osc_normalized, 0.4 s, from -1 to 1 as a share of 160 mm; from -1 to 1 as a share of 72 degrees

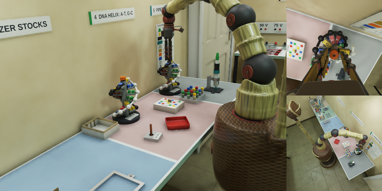R 477 -569 247, 1 0 -100, -2 -100 -1, 38. Base. Camera 231 1060 603, 24 -90 -35, -97 -24 -5

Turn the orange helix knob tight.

[-0.001, -0.003, -0.002, -0.002, -0.001, 0.704, 0.42, 0.000, 0.000, 0.000]
